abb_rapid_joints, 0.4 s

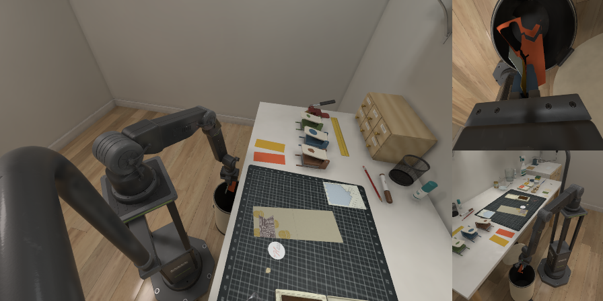R joints -24 98 68 1 11 -23, 413 128 494, 5 3 -100, 71 -70 2, 3. Camera 61 -429 1390, 36 62 -70, 86 -50 0
MoveAbsJ [-23.6,97.6,68.0,1.2,11.4,-22.9], vmax, fine, tool0;
g_MoveTo 2.7;

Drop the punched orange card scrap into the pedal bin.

MoveAbsJ [-23.0,102.9,59.4,1.1,14.6,-23.7], vmax, fine, tool0;
g_MoveTo 0.0;
